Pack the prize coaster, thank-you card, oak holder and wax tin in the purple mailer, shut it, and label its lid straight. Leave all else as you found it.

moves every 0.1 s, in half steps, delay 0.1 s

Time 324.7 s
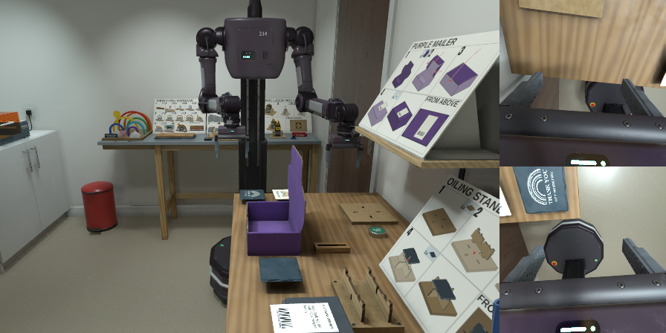C517 R485591587500600500400500496110e454544672 L597596571500600500400500495110e572540659

R499498503 L499498503
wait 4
R448504502474500499500 L445500496473500497500e476514548
R398506502450500496500 L391498490447500495500e459524603
R378502511449500494500 L367490496439500498500e473516616
R378500511460500497500 L367488496442500498500e503504604
R382504511479500500500 L373494498449500499500e525498582
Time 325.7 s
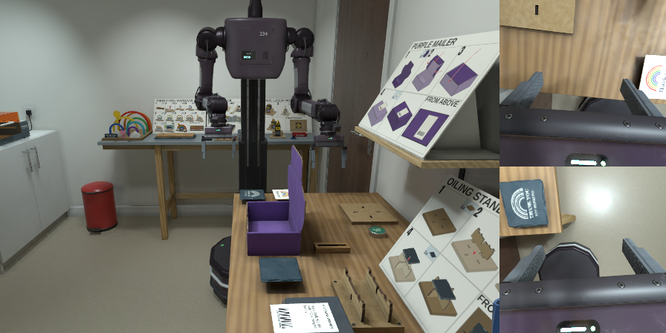C517 R468592588502596473400501496110e447542691 L579596570502595470400501495110e567544677

R384510510498500501500 L381500505456500499500e531494563
R385514516518502504500 L400506535465500499500
R386512525534502504500 L428508572477500499500
R390508529545500502500 L478508600488502500500
R405506530548500503500 L528510611498500501500
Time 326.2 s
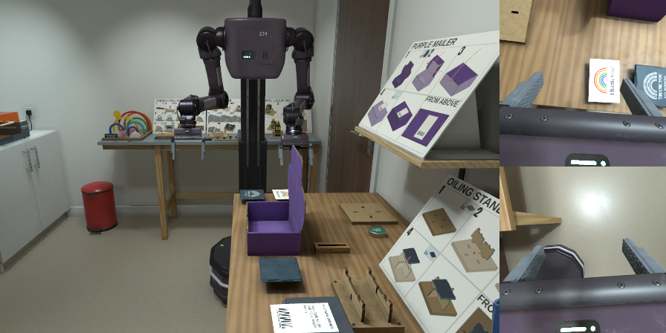C517 R436594593501597478400500496110e464541691 L550596578503578438400500495110e575541697

R440500520530500504500 L562514610510500501500
L576516607522500502500
R501496502 L582518605531500503500
L581520604540500503500
L577518601548500503500
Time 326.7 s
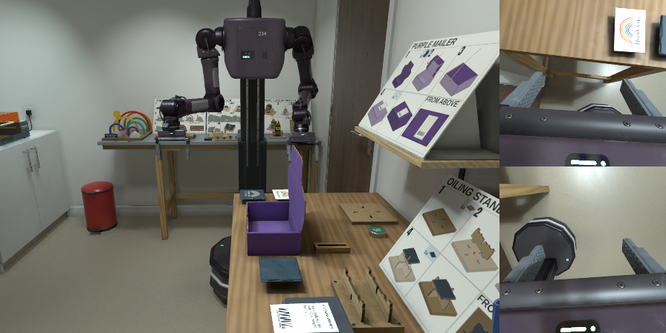C517 R423595597500600499400500496110e459543680 L565600607502586449400499495110e584529720

L574516599552500503500
L574514599554500502500
L568512597554500502500
L538508568538500502500
L510504526
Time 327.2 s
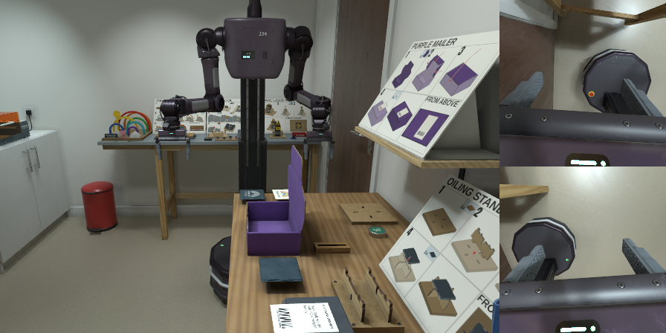C517 R423595597500600499400500496110e458543679 L587604634501600493400500495110e560534717

L503502505504500500500
hold
L499500503
hold
R498500501502500499500
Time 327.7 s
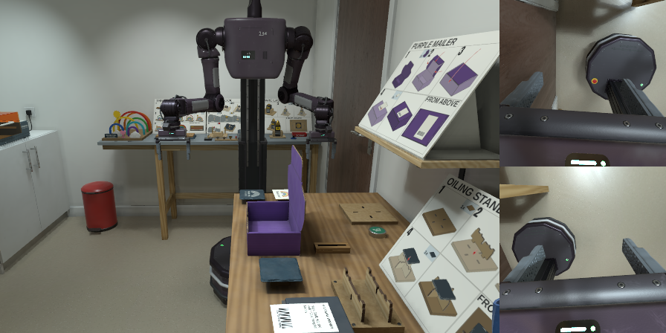C517 R423595597500600499400500496110e459543680 L588605637500600500400500495110e556535713

L498498501
L499498503
hold
hold
hold
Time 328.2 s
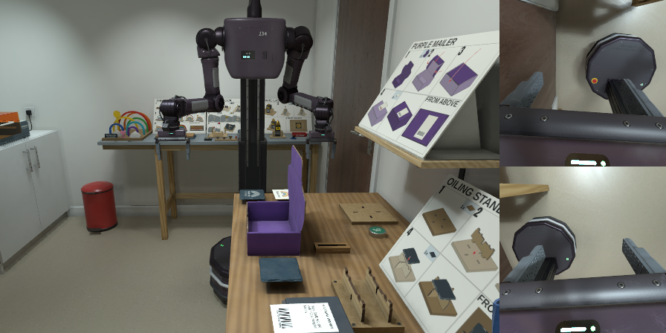C517 R423595597500600500400500496110e458543679 L588605637500600500400500495110e556535713

B500499501
B502495504
B505488510
B508480516
B511473521
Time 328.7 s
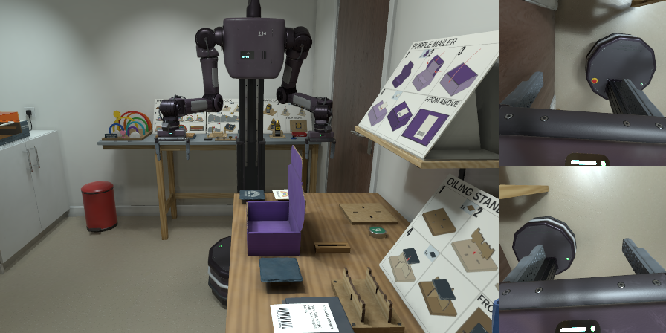C517 R422595593500600500400500493110e454543675 L586605637500600500400500492110e550535712

B514467526
L496498500 B517462531
B519457535
B521452539
B523447543
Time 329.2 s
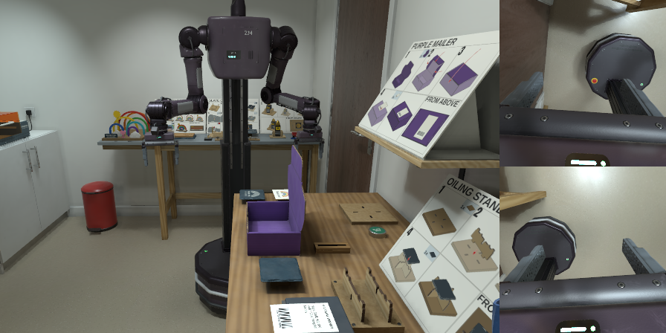C517 R413595571500600500402500481110e436543657 L570605636500600500402500480110e527535706

B525444546
B526441548
B527439550
B528438551
B528438551
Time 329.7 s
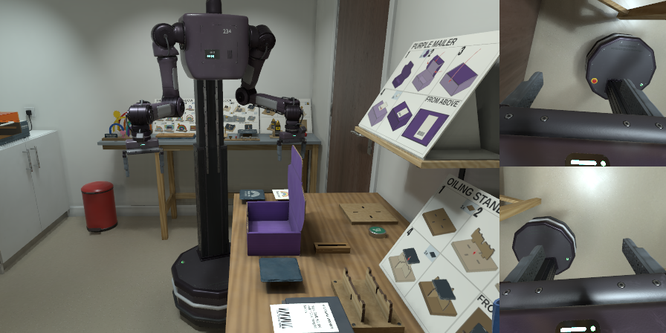C517 R406595538500600500407500463110e412543627 L548605631500600500408500462110e493535692

B528439551
B527440550
B526441548
B525444546
B523447543
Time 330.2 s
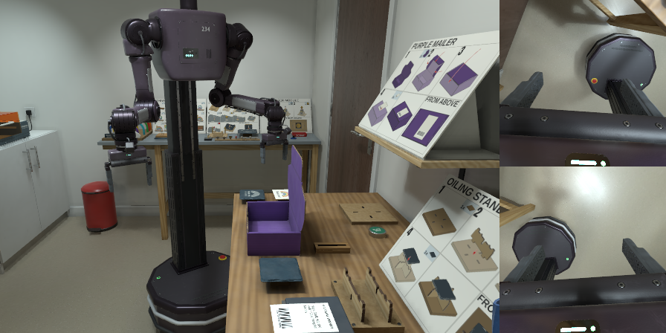C517 R406595506500600501415501447110e398543599 L530605622500600500415500447110e467535675

B521451539
B519456535
B517462532
B514468527
B511474521
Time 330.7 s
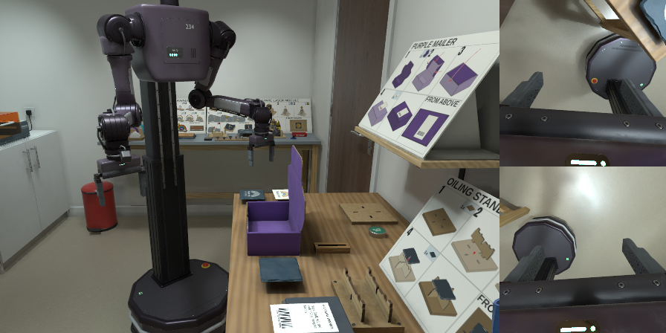C517 R410595481500600501423501436110e389543570 L516605613500600500424500435110e446535656

B508480516
B505487510
B502494505
B502497504
B506493510
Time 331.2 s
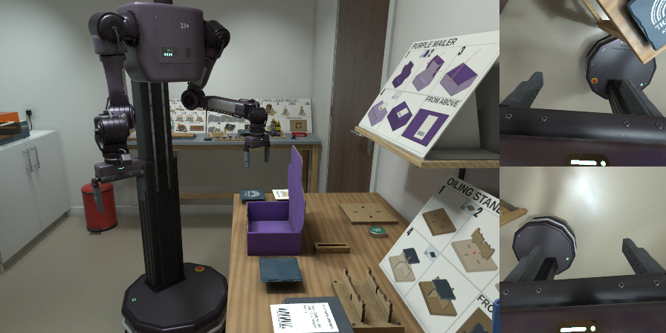C517 R412595473500600501426501432110e386543559 L512605610500600500427500432110e438535648

B511485518
B517478527
B522472535
B527466542
B531461548
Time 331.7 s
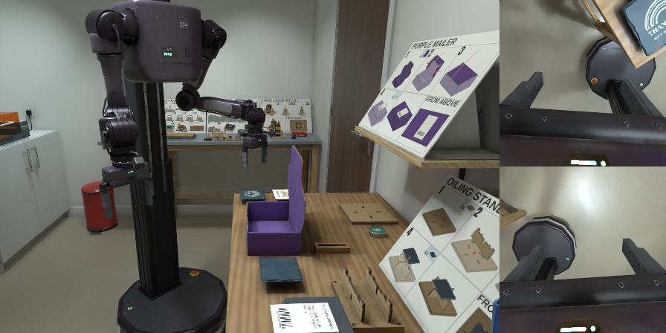C517 R424595457500600500434500425110e390543539 L509605605500600500435500424110e431535634

B534458553
B537455558
B540452562
B542449565
B544447567
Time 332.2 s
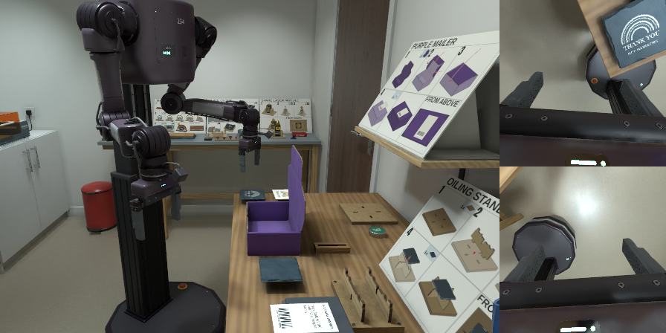C517 R451595433500600500451500413110e399543510 L504605595500600500452500412110e423535611

B545447568
B544448568
B543449567
B541450564
B539453560
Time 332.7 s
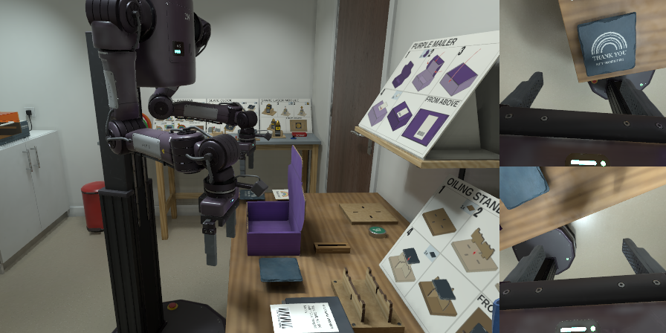C517 R492595410500600501475501403110e421543472 L501605580500600500476500403110e419535575

B536456555
B532460551
B528465545
B524470538
B519476530
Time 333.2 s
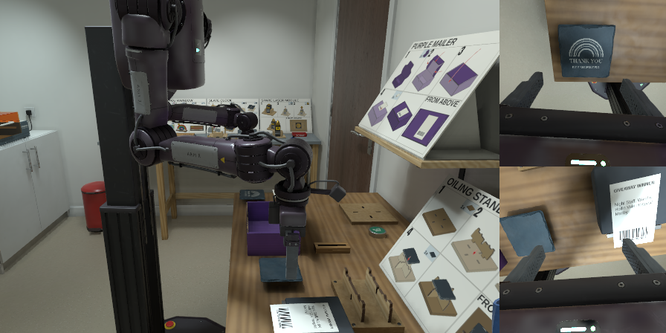C517 R526595400500600501495501400110e445543446 L501605569500600500496500400110e422535546

B514482522
B508489514
B503495506
hold
hold
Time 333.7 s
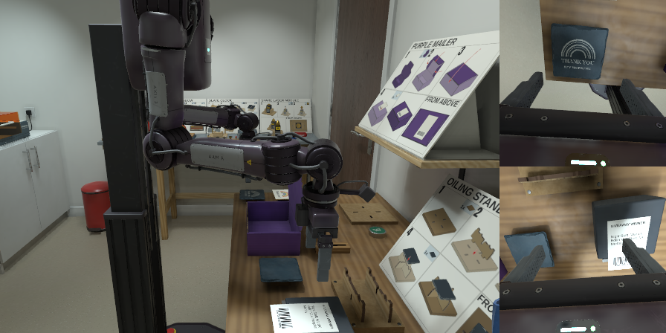C517 R536595399500600501501501400110e455543438 L502605566500600500502500400110e424535536

hold
hold
hold
hold
hold
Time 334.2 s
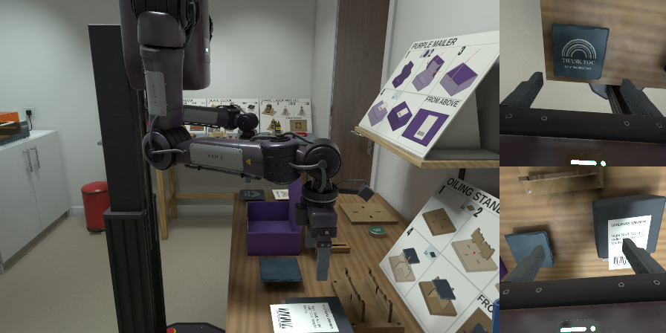C517 R536595399500600500501500400110e455543438 L502605566500600500502500400110e424535536

hold
hold
R529500536500474500500 L506522506
R562502573500448500500 L515544510
R570504589500438500500 L519552514
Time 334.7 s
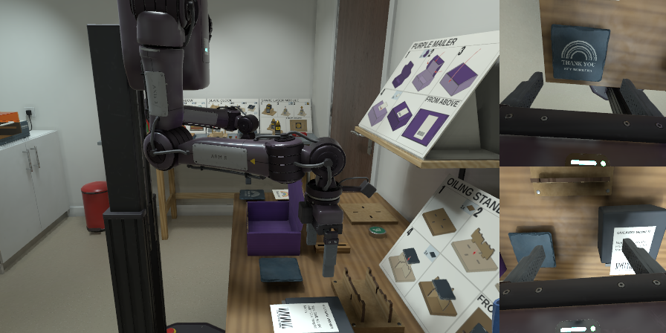C517 R543596407500600500520501402110e459544436 L503610567500600500502500400110e424536543

R567504591500438500500 L519550513500498500500
R561506592499440498500 L508544507
R554508591501440497500 L500536500
R545510596502438499500 L495532498
R538514600502438499500 L497530499
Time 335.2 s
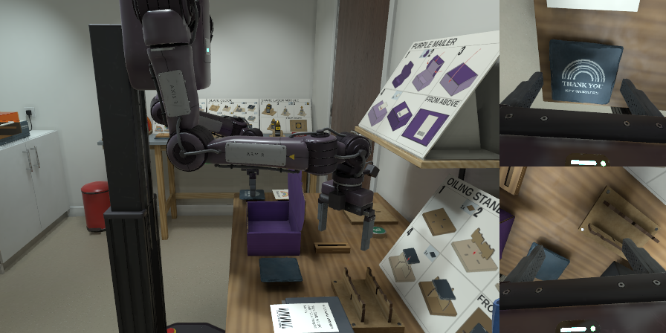C517 R559598430500600500567500426110e469543433 L506621568500600500503500400110e426536553

R524522601502440499500 L499522498
R510526604500440500500 L500512500499500498460
R494532604500440500500 L497506499499500498460
R486538597502442499500 L497500499500500500460
R485550580502448499500
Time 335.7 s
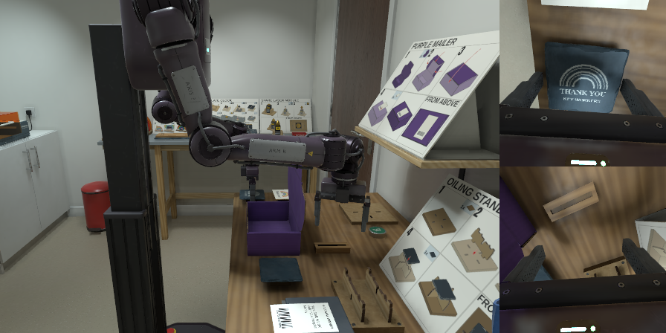C517 R564605458499600499597500476110e480541434 L506626569500600500503500400110e426536557

R489556554502460499500
R493536525502478499500 L499498498500500500460
R498510505 L499498498500500500490
L499498498500500500490
R497498499 L499498498500500500490
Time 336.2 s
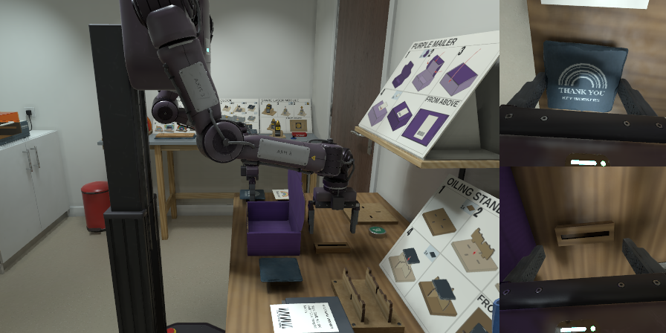C517 R563615468500600499600500501110e485539432 L506625568500600500503500400099e426536556

hold
hold
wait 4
R496496497
hold
hold
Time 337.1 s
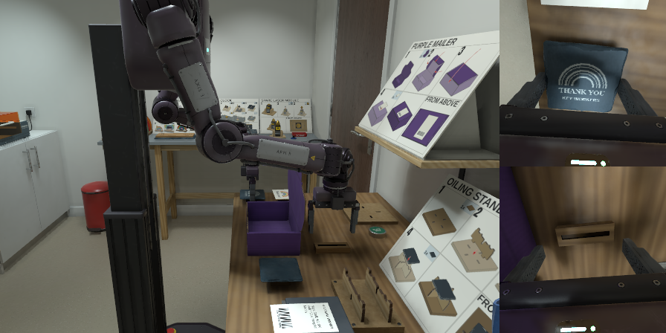C517 R562614468500600500600500501110e485539432 L506625568500600500503500400099e426536556

hold
R503528501 L499460498
R506554503500498500500 L501424493
R504558500 L504416466
R501550497 L510424432
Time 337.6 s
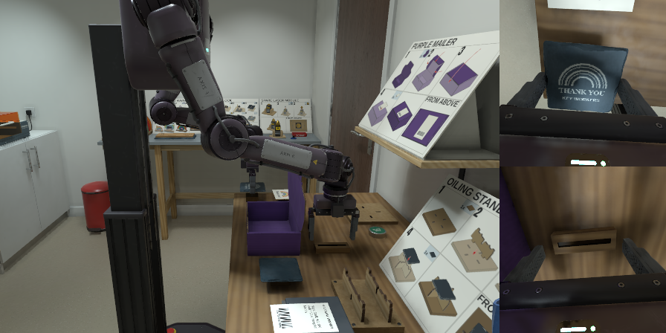C517 R563624469500600499600500502110e490537432 L506613565500600500503500400099e425536547

R498534497502500499500 L517448403
R496516497502500499460 L521474385500502500500
R497506499500500500460 L519486382
R498502501500500500460 L519486382
R498498501500500500460 L523486382
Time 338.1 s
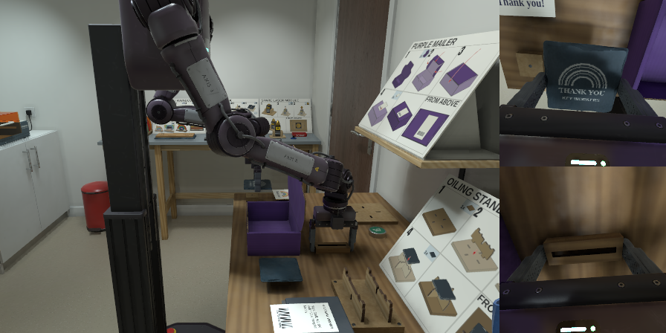C517 R563629469500600500600500501100e492536433 L511605535500600500502500400099e426536552

R497498499500500500490 L524488379
R499498498502500499490 L522488380
R499498498502500499490 L520492384499502498500
L517510399
L513526424
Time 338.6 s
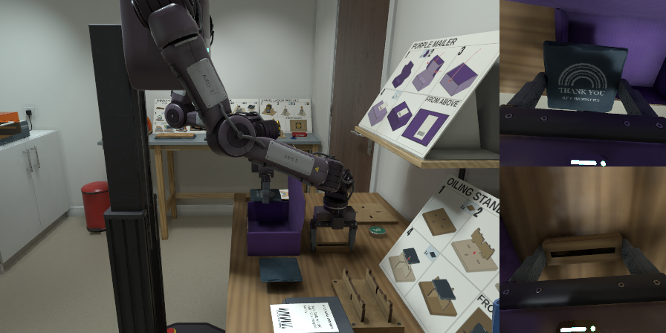C517 R563629469500600501600500501100e492536433 L516603506500600500501500400099e440541555

L506520458
hold
hold
L498498501
hold
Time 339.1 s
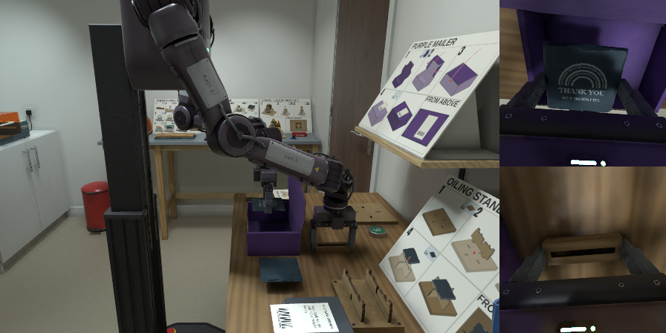C517 R563629469500600500600500501100e491536433 L518607498500600500501500400099e448542554

hold
hold
hold
R499498503
hold
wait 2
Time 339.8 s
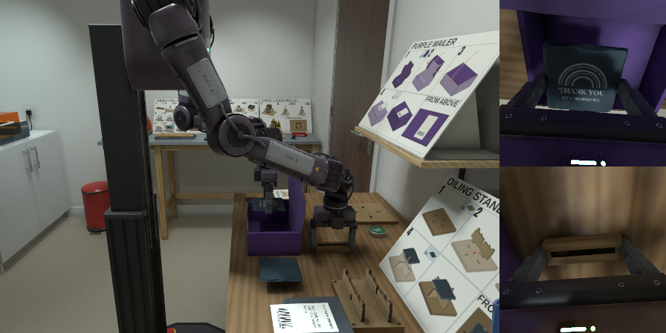C517 R563629469500600500600500501100e492536433 L518607498500600500501500400099e448543554

R498464501 L499534498
R496430497 L498568497500498500500
R493416474 L499578498
R488416450 L499574498500498500500
R483432420498500501500 L499558498e534500504
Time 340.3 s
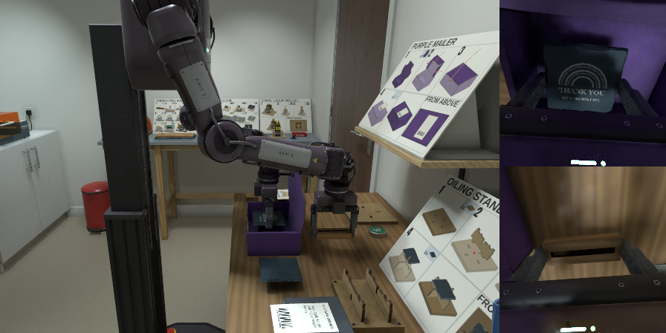C517 R562612464500600501600500502100e483539431 L518623498500600500502500400099e454543556

R478452400 L499536498500500500511e524500502
R477464389 L498520501
R472466389 L497510499
R464466394
R455464404 L498502501
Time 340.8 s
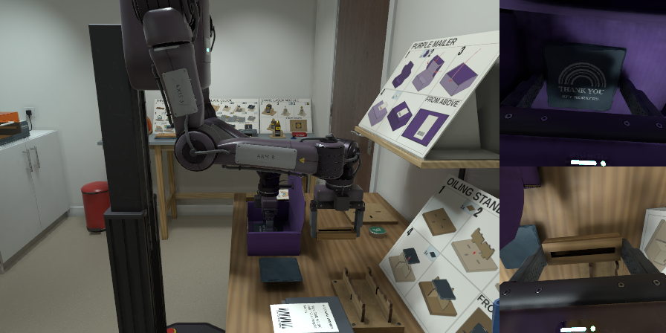C517 R555601436500600501600500502100e472542433 L518629498500600500502500400110e458543556

R443464427
R433470450
R454482475
R482494492 L498494501
L498466501
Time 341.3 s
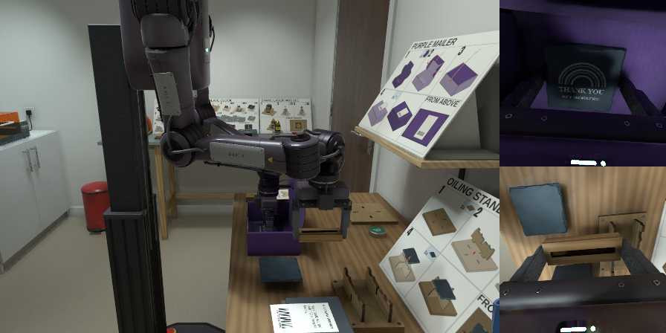C517 R543595424500600500600500502100e464543443 L518629498500600500502500400110e458543556

L498432501
L497406502499508498500
L494394510500518500497
L484406541500534500500
L476430571502550499494
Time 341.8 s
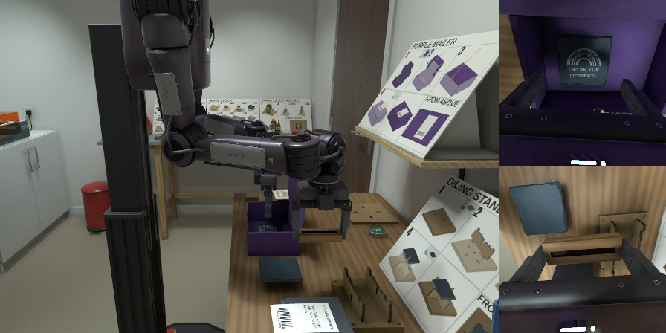C517 R543595424500600500600500502100e464543443 L518607499500600499492499400110e449543554

L469458596503556501500
L469480609501558502500
L481492614500558500500
L500498615502558499496
L520504613503558501500
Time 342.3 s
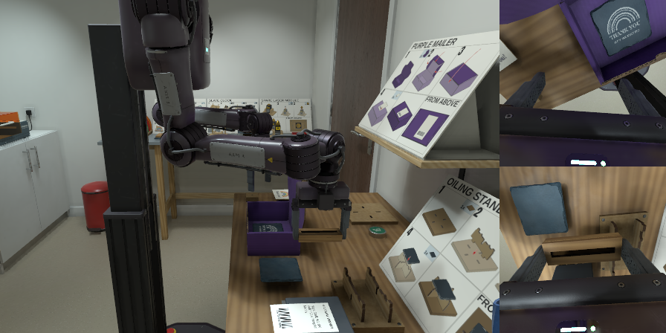C517 R543595424500600500600500502100e464543443 L512599527501600499442500418100e431538549

L536508608503556501500
L550512601501556502500
L560514595501558502500
L567516591502558499500
L566520589502556499500e575512556
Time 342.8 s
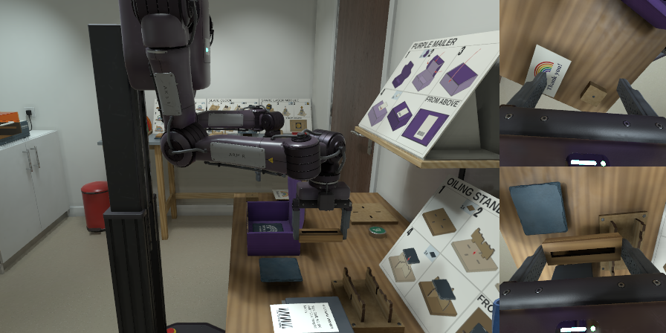C517 R544595424500600500600500502100e464543443 L528603557500600500406500466100e450543541

L553534574500548500500e550504582
L536544548499536498500
L516530528502520499500
hold
hold
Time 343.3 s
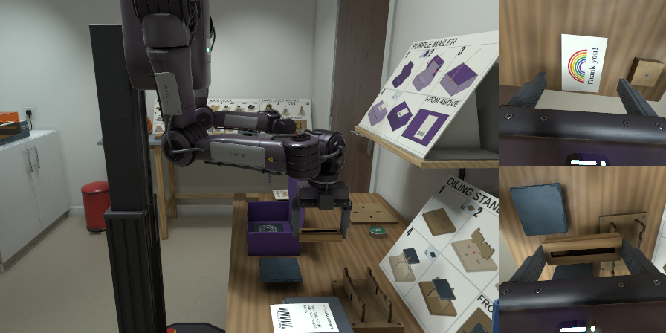C517 R543595425500600500600500502100e464543443 L537611569499600500400499493100e458543557

hold
hold
hold
L502526499
L501552497499498498500
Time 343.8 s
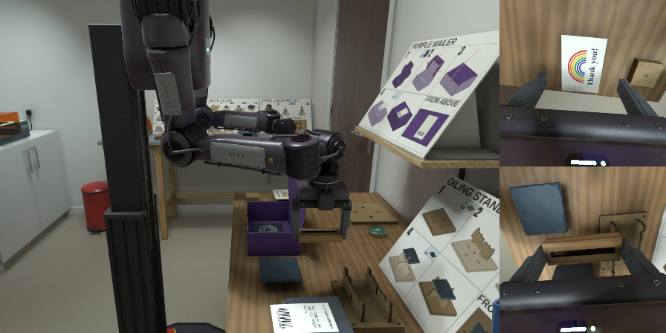C517 R543595424500600500600500502100e464543443 L538613568500600500400500493100e457542560

L497558499
L497552499
L498536501
L498518501
L497506499
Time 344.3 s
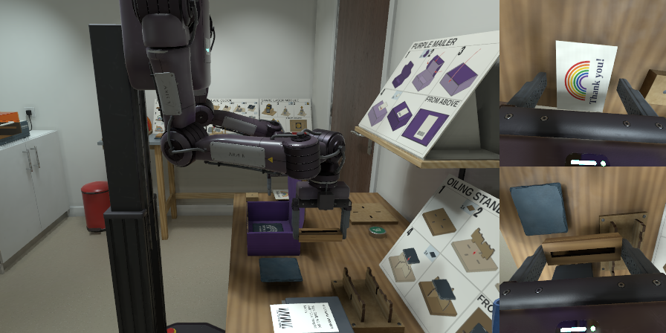C517 R543595424500600500600500502100e464543443 L537625569500600500400500492100e457540568

hold
hold
L499498498500500500460
L499498498500500500460
L499498498500500500460
hold
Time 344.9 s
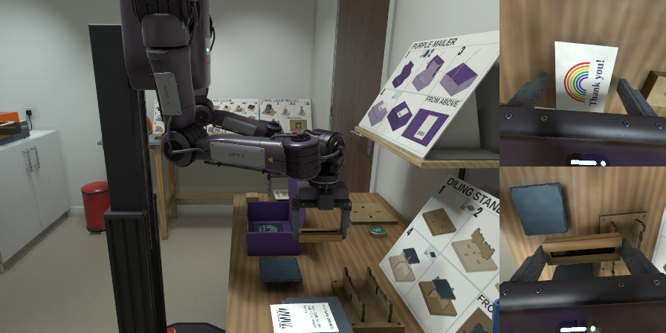C517 R543595424500600500600500502100e464543443 L537625569500600500400500492092e457540568

L497498499500500500460
L497498499500500500460
L499498498500500500490
L500500500500500500490
L498500501500500500490
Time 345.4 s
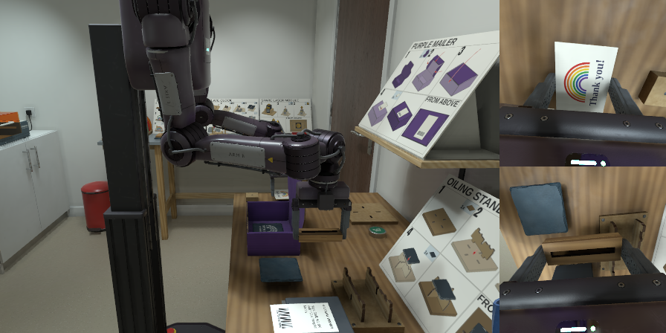C517 R543595424500600500600500502100e464543443 L538625568500600500400500492073e457540568

L497498499
hold
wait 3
L499462498
L495424496
L474410482500502500500
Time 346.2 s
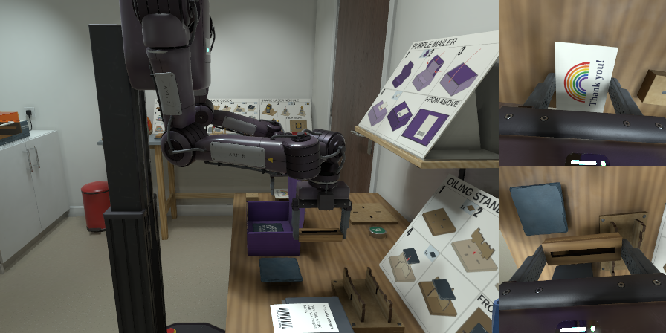C517 R543595424500600500600500502100e464543443 L538622568500600500400500492073e457541566

L449416467e476518380
L427436452e447506369
L413458434501502502500e426490401
L428472412
L453484396
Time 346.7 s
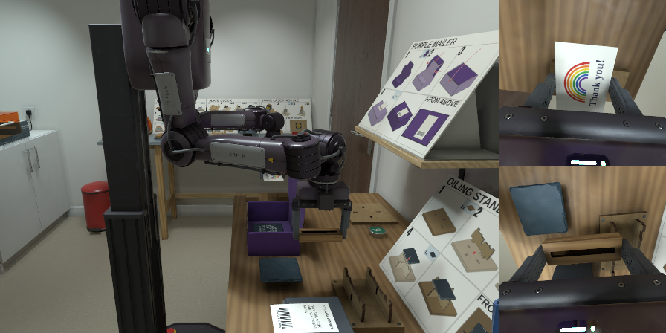C517 R543595424500600500600500502100e464543443 L521602556501600500400501494073e440541539

L478492386498502501500
L493498380498504501500
L501502378
L505502378
L508502379500502500500
